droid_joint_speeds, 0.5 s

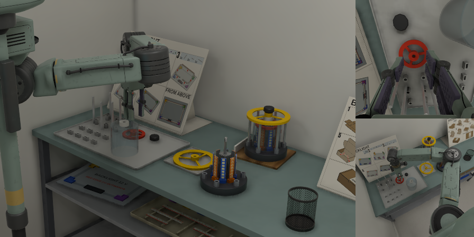R joints 47 96 -94 106 -85 85 155, 710 50 91, -1 0 -100, -99 11 0, 40. Torso joints 587. Camera -604 -1301 827, 70 61 -37, 67 -75 2

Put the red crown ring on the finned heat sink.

[-0.06, -0.02, 0.00, -0.02, -0.02, 0.00, 0.04, 0.67, 0.004]
